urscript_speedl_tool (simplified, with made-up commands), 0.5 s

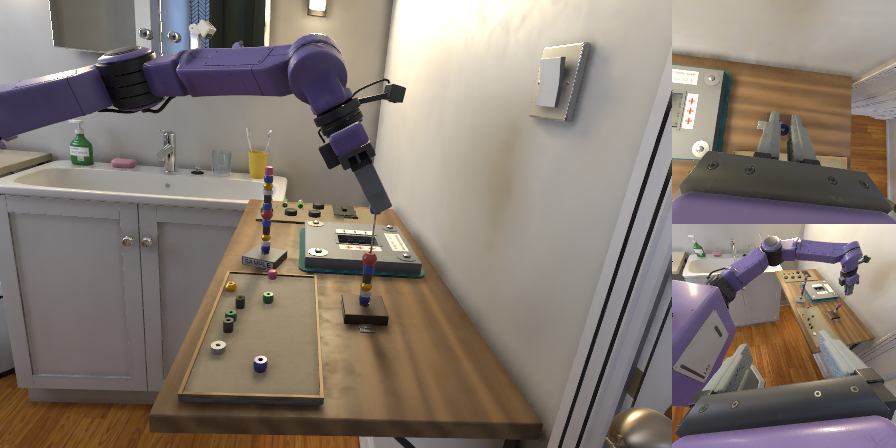R -408 -61 212, 23 50 83, 96 -25 -11, 94. L 81 160 625, 52 85 0, 0 0 -100, 16. Camera 1216, 3 31 95, 100 -9 0

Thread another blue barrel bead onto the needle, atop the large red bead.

right: speedl(in_tool([0.000, 0.000, 0.000, 0.00, 0.00, 0.00]), a=5)
right: rq_move(0)
left: speedl(in_tool([-0.050, 0.001, 0.084, 0.00, 0.00, 0.00]), a=5)
left: rq_move(175)
